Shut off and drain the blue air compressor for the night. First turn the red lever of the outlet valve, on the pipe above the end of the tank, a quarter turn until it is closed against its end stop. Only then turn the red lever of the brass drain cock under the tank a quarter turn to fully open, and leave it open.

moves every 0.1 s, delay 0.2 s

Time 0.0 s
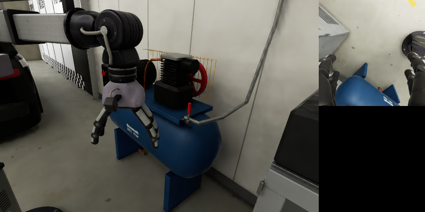C524 R484564346500600500400500508126t518426647i518574647m482574647r482426647e461502356

hold
R501500502501498499500t500506500i500494500m500494500r500506500
R502500506502495497500t500512500i500489500m500489500r500511500
R504499511504491494500t500511500i500489500m500489500r500511500
R506498515506488491500t500509499i500490499m500490499r500511499
R507497519507484488500t500506500i500489500m500489500r500511500
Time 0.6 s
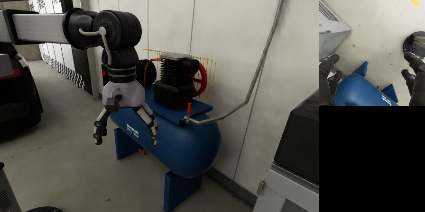C524 R485564347503600502400503503114t518435647i518565647m482565647r482435647e461502356

R508495522507482486500t500505500i500489500m500489500r500511500
R509492524507481484500t500506500i500488500m500488500r500512500
R509490524506480483500t500507500i500489500m500489500r500511500
R509488524505480482500t500508500i500489500m500489500r500511500
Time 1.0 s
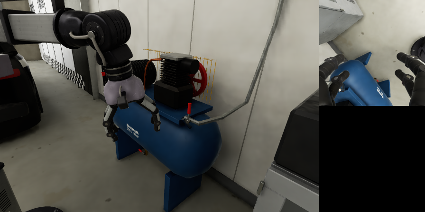C524 R489562358521596517406525477090t518444647i518551647m482551647r482449647e453502358

R509486523504482482500t500508500i500488500m500488500r500512500
R509484524503483481500t500508500i500488500m500488500r500512500
R510482525502482480500t500509500i500489500m500489500r500511500
R509480524502483480500t500509500i500495500m500495500r500505500
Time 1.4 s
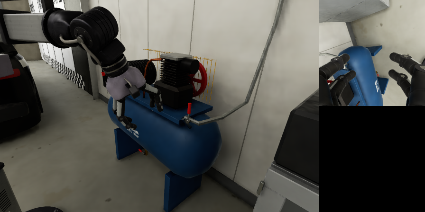C524 R493557367537588529423547457070t518453647i518539647m482539647r482461647e448502360

R510478524501484479500t500511500i500496500m500496500r500504500
R509477524500485478500t500501499i500497499m500497499r500503499
R509475525499486477500t500510498i500482496m500482496r500518496
R510474524499487477500t500503500i500499500m500499500r500501500
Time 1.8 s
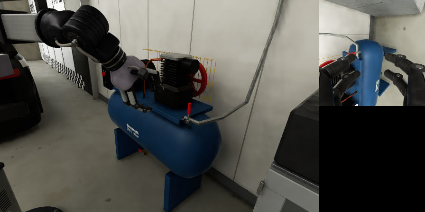C524 R498548378553573542454567442050t518465647i518531647m482531647r482469647e443502363

R510473524498488477500t500504501r500497501
R510471525497488476500t500501501
R510470525497489476500
R510468525497491475500
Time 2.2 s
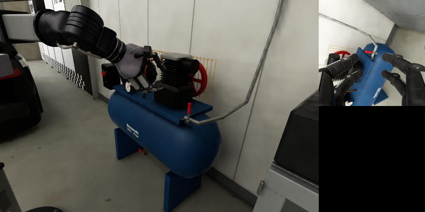C524 R502536389566554552490575434043t518469647i518527646m482527646r482473646e439502367

R510467525496492475500i500501500m500501500
R510466525495493474500
R510466525495494474500
R510466524495496475500
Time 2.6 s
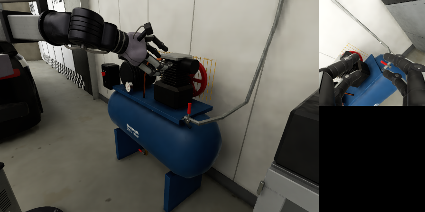C524 R507522401574532559526567431043t518470647i518529647m482529647r482471647e438502373

R510465525495497474500
R511465525495498474500
R511465525495499474500
R511465525495501474500
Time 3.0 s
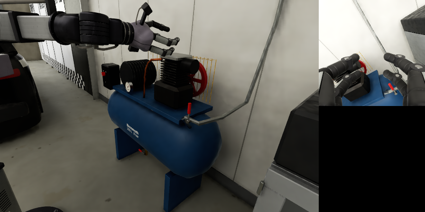C524 R511507412578507562553546428044t518470647i518530647m482530647r482471647e439502381

R511464526495502473500
R510467525495503476500
R509472521496503479500
R507478516497503483500
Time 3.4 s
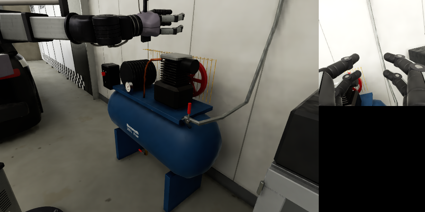C524 R516492422577483561564518425044t518470647i518530647m482530647r482471647e443502390

R504484511498502488500
R502491506499501493500
hold
hold
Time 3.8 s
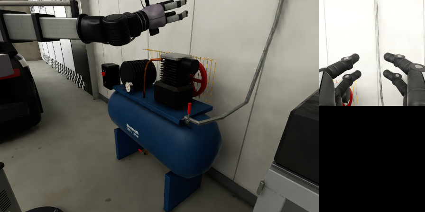C524 R518483428574469559562501422044t518470647i518530647m482530647r482471647e448502397

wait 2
R500503500e500503501
R500507500e500507501
R500511500e500511501
R500513500e500513501
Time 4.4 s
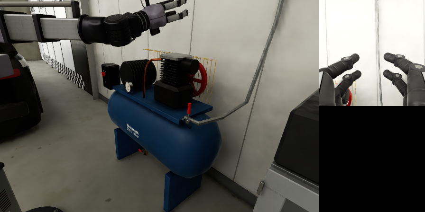C524 R518484429574468559562500422044t518470647i518530647m482530647r482471647e448503398

R500517500e500517501
R500520500e500520501
R500522500e499521501
R500525500e499522500
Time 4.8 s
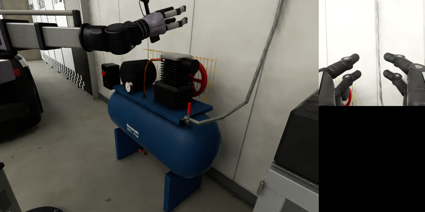C524 R518490429574468559562500422044t518470647i518530647m482530647r482471647e448509398

R500528500e499522500
R500528500e499522500
R500526500e499522500
R500526500e499522501
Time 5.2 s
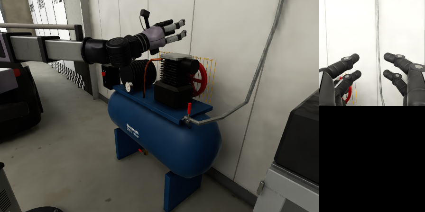C524 R518501429574469559563500422044t518470647i518530647m482530647r482471647e448518398

R500525500e500522501
R500524500e500522501
R500525500e500522501
R500525500e499522500
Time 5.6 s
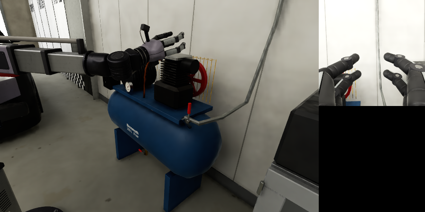C524 R518511429574469559562500422044t518470647i518530647m482530647r482471647e448528397

R500525500e499522500
R500525500e499522501
R500525500e499522501
R500525500e500522501
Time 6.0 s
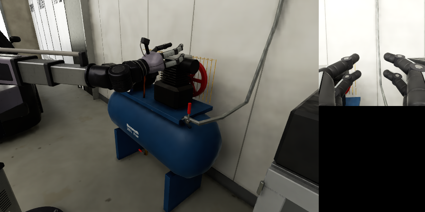C524 R518522429574469560563500422044t518470647i518530647m482530647r482471647e448541397

R500525500e500522501
R500525500e500522501
R500526500e499522500
R500526500e499522500
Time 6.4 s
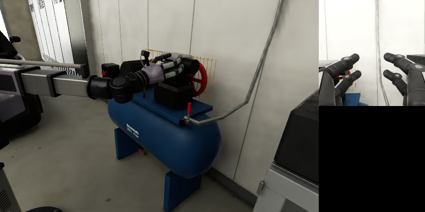C524 R518532429574469559562500422044t518470647i518530647m482530647r482471647e448551398

R500524500e500522501
R500524500e500522501
R500524500e500522501
R500525500e500522500
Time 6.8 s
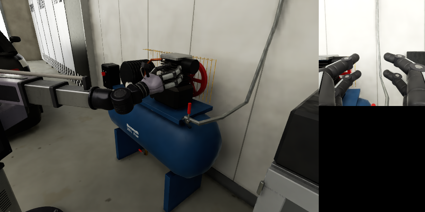C524 R518541429574469559562500422044t518470647i518530647m482530647r482471647e448558398

R500525500e500522501
R500526500e499522500
R500525500e500522500
R500526500e499522500
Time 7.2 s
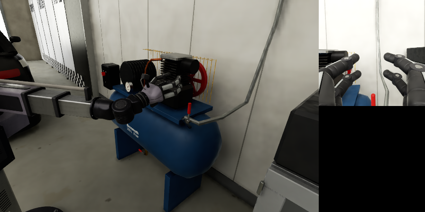C524 R518552429574469560563500422044t518470647i518530647m482530647r482471647e448571398

R500524500e500522501
R500525500e499522501
R500525500e500522501
R500525500e500522500
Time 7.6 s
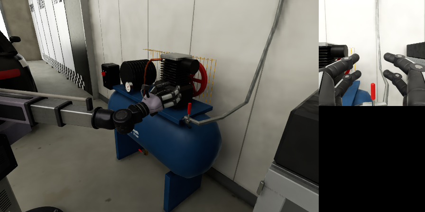C524 R518561429574469559562500422044t518470647i518530647m482530647r482471647e448578398

R500525500e500522501
R500525500e500522500
R500525500e500522501
R500523500e500522501
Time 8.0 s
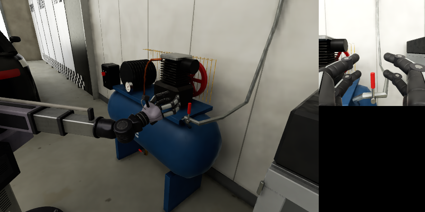C524 R518572429574469559562500422044t518470647i518530647m482530647r482471647e448591398

R500519500e500522501
R500516500e501518501
R500512500e500513501
R500508500e500508501
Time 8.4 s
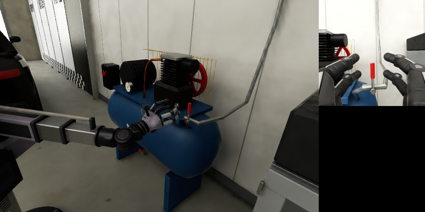C524 R518580429574468559562500422044t518470647i518530647m482530647r482471647e448598398

R500504500e500504501
hold
hold
R508499505
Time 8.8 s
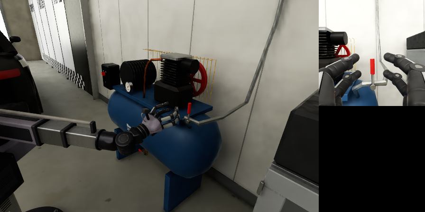C524 R518583429574468559562500422044t518470647i518530647m482530647r482471647e448603398

R517498511501500499500
R526498518
R531497523501501499500
R531498523
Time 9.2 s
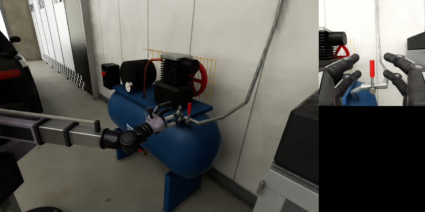C524 R523582432574467559563500422044t518470647i518530647m482530647r482471647e452602400

R525499519
R517499514
R512500510
R506500505
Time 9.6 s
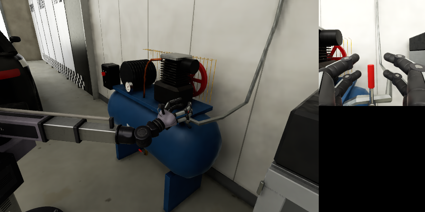C524 R535581441574466558562500422044t518470647i518530647m482530647r482471647e464602408

hold
hold
hold
R502500502t500506500i500494500m500494500r500506500
R504500504t500511500i500489500m500489500r500512500
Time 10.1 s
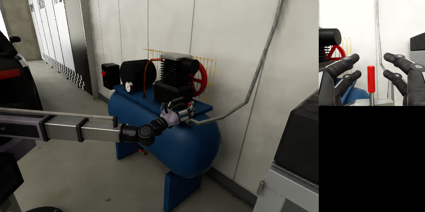C524 R537581443574466558562500421044t518470647i518530647m482530647r482471647e467602410

R505500505t500512500i500488500m500488500r500512500
R504500504t500512500i500488500m500488500r500513500
R503500503500501500500t500502499i500498499m500498499r500503499
R502500502t500505498i500492497m500492497r500509497
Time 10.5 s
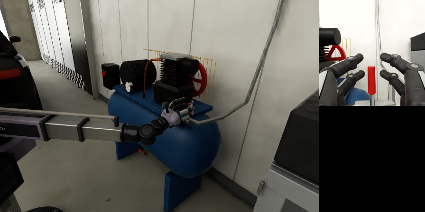C524 R539581445574466558562500421022t518481647i518520647m482520647r482481647e469602412

Rt500504500i500496500m500496500r500501500
R501500500t500503501i500497501m500497501r500499501
R502500499502500501500t500502501i500498501m500503501
R503500497504500503500t500501499i500498499m500497498r500505498
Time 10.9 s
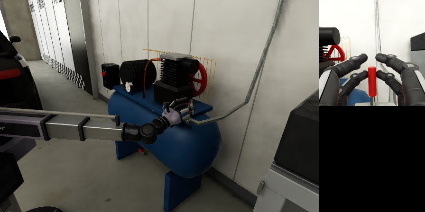C524 R540581445574466557561500421011t518486645i518513645m482514646r482486646e469602413

R505500494507500506500t500505497i500492496m500491496r500511496
R507501491510500508500t500509496i500487494m500484494r500518493
R509502489512500510500i500488495r500517493
R510503488514500511500m500487495
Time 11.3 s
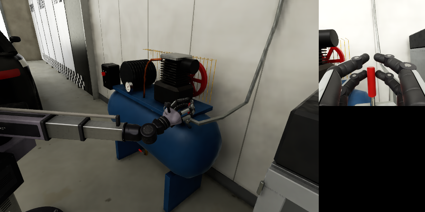C524 R541581444576466556561508421005t518489645i518510645m482513645r482485647e469602413

R510504488514500511500i500494497
R509505489514500511500t500504498
R509506489514501512500
R509507489514501512500
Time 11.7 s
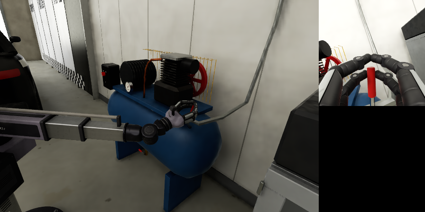C524 R545583439581468549558532426000t518493644i518505643m482511645r482486646e471602412

R509508490513500511500
R508509490513500511500
R508510490514500512500
R508510491514500512500
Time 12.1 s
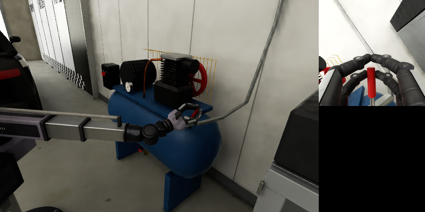C524 R550586434587474542549559436000t518493644i518505643m482511645r482486646e471602411

R507511492514500512500
R507512492513500512500
R507513493513500512500
R506514493513500512500
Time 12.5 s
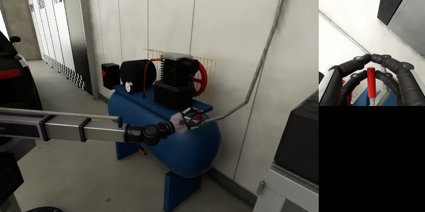C524 R553591431591481538537579451000t518493644i518505643m482511645r482486646e472602410

R505514494513500512500
R505514495513500512500
R504515495513500513500
R504516496513500513500
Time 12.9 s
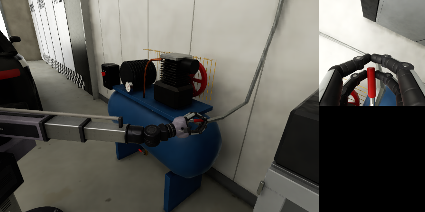C524 R555596428593489535524591466000t518493644i518505643m482511645r482486646e473602409

R503516497513500513500
R502516497512500513500
R502514498510500511500
R501512499509501509500
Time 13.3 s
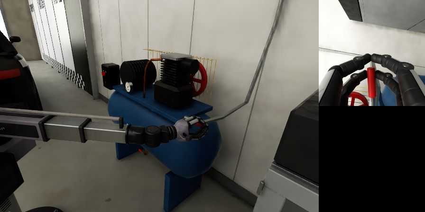C524 R556603427594501535503599487000t518493644i518505643m482511645r482486646e474602408

R501510499507501508500
R501508500505500506500
hold
hold
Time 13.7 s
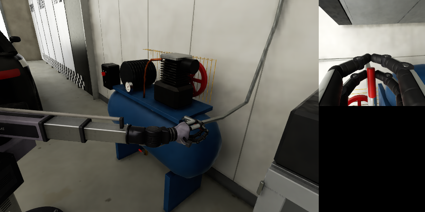C524 R556607426593508535491600500000t518493644i518505643m482510645r482485646e474602408

R500502499
Rm500492496
hold
R500500499498500499500t500497500i500501500m500499499r500512495
R500499499497500498500t500486502i500515503m500513502r500498498
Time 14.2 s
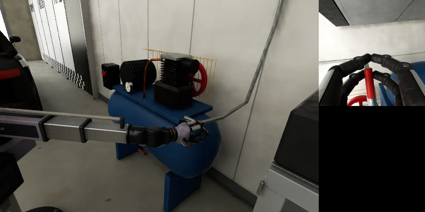C524 R557608427593510535489599502000t518493644i518505643m482507644r482483647e475602408

R500498499497500498500t500479503i500524504m500522503r500488500
R499497499497500497500t500481502i500522503m500521503r500486500
R499496500497499497500r500488500
R499497500497499497500r500495500
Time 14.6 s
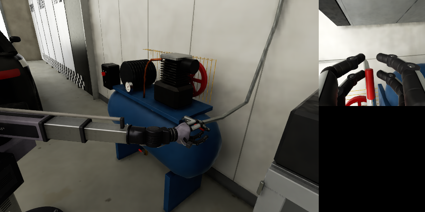C524 R557608426594508534491600499028t518477646i518521646m482521646r482477646e475603408

R498498499m500502500
R494499496
R488500491499500500500
R482500486
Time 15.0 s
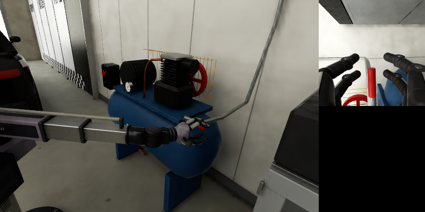C524 R556607426593507535495600496043t518470646i518529647m482530647r482470647e474602408

R471500484496499499500
R461501486492497497500
R454501501483494494500
R452502517476491491500
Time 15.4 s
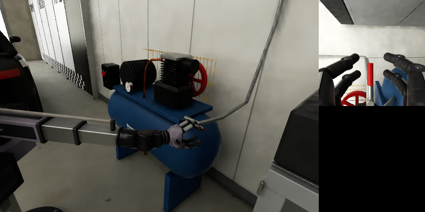C524 R546607420593507536496600491044t518470646i518530647m482530647r482470647e466602403

R454502529473490489500
R458502534472489488500
R462502537472489487500
R463502538473489486500
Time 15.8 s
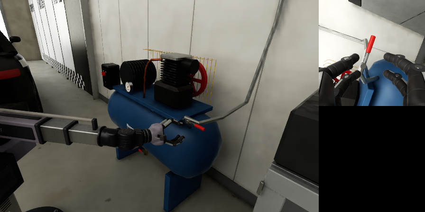C524 R526607428589508545513590458044t518470646i518530647m482530647r482470647e448602404

R465502539474489485500
R466503540474488485500
R466502539474488484500
R467502540475488483500
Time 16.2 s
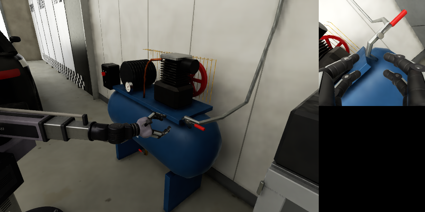C524 R510608445583510555539561431044t518470646i518530647m482530647r482470647e435602413

R467502541476488482500
R467502540477488481500
R466501540477488480500
R467502540478488480500
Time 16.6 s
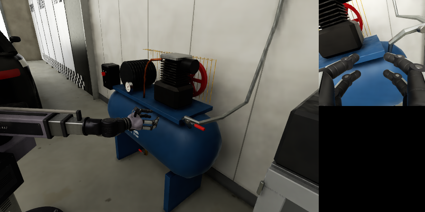C524 R493610465574511566565514425044t518470646i518530647m482530647r482470647e422602425

R467502541479488480500
R468502541479488479500
R468501541480488478500
R467501542480487477500
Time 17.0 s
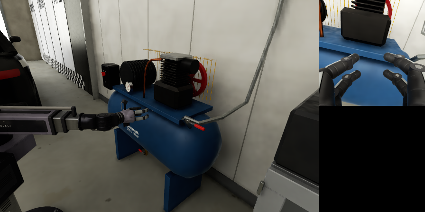C524 R478610483565513575574470440044t518470646i518530647m482530647r482470647e413602436

R466501542481487476500
R467501541482487476500
R468501541483487476500
R468501541484487476500
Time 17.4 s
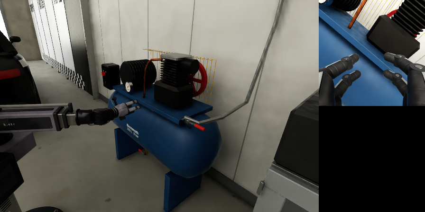C524 R465611499557513581567435464044t518470646i518530647m482530647r482470647e406602444

R467501542484487475500
R468501542485487474500
R471501537488488476500
R476501530490490481500
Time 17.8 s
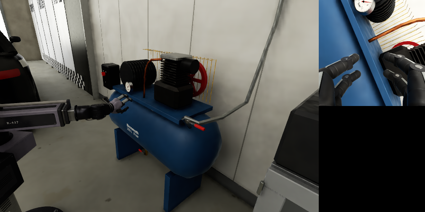C524 R450611517546514588541409493044t518470646i518530647m482530647r482470647e399602455

R482501522493493485500
R489500515496495490500
R495500507498497495500
hold
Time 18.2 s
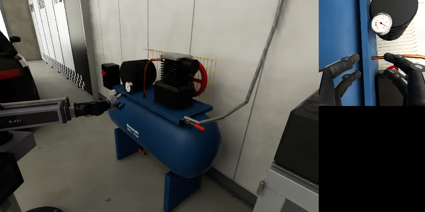C524 R441612529539515591515402510044t518470646i518530647m482530647r482470647e394602464

R500500500
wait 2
R500502500
R500506500e500506500
R500511500e500511500
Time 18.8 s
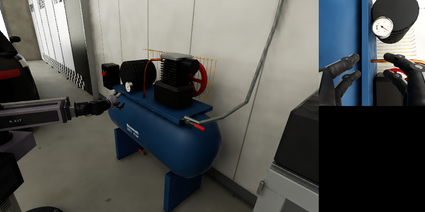C524 R440612530537515592512401511044t518470646i518530647m482530647r482470647e394602465

R500516500e500516500
R500520500e500520500
R500524500e500521500
R500527500e500522500
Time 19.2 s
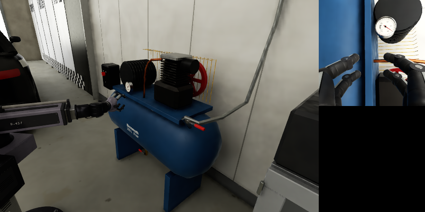C524 R440617530537515592512401511044t518470646i518530647m482530647r482470647e394609465

R500529500e500522500
R500526500e500522500
R500525500e500522500
R500524500e500522500
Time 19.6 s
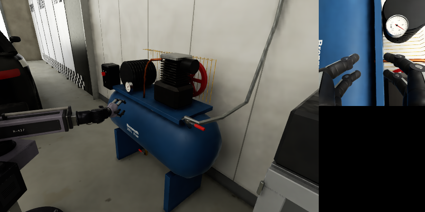C524 R440628530537517591513402513044t518470646i518530647m482530647r482470647e394619465

R500526500e500522500
R500526500e500522500
R500525500e500522500
R500525500e500522500
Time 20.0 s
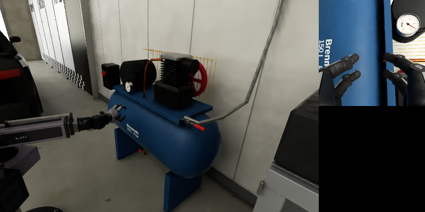C524 R440637530537517591513402513044t518470646i518530647m482530647r482470647e394627465

R500525500e500522500
R500525500e500522500
R500525500e500522500
R500524500e500522500
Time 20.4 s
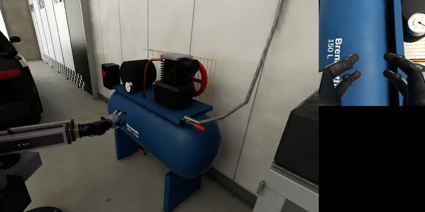C524 R440647530537517591513402513044t518470646i518530647m482530647r482470647e394637465

R500525500e500522500
R500525499e500522500
R500525500e500522500
R500524500e500522500
